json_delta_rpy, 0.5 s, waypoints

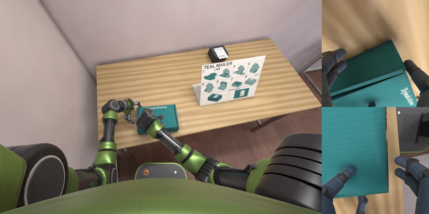R 391 70 884, -5 -1 -100, -99 -9 5, 69, tips 0 -45 145, 12 41 147, -12 41 147. L 482 163 840, -4 -29 -96, 89 -44 10, 100, tips 0 59 145, 12 -58 147, -12 -58 147. Base. Head 0 64. Camera 95 1 1747, 44 0 -90, 0 -100 0

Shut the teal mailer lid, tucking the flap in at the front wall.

{"right": {"position": {"x": -2.0, "y": 0.0, "z": -6.0}, "rotation": {"roll": -0.5, "pitch": 7.6, "yaw": -0.1}, "grip": 0.51, "thumb": {"thumb_x": 0.0, "thumb_y": 5.4, "thumb_z": 0.5}, "index": {"index_x": 0.0, "index_y": 0.4, "index_z": 0.0}, "middle": {"middle_x": 0.0, "middle_y": 0.4, "middle_z": 0.0}}, "left": {"position": {"x": 0.1, "y": 0.7, "z": 0.5}, "rotation": {"roll": -0.1, "pitch": 0.1, "yaw": 0.3}, "index": {"index_x": 0.0, "index_y": 0.5, "index_z": -0.1}, "middle": {"middle_x": 0.0, "middle_y": 0.7, "middle_z": 0.6}}}
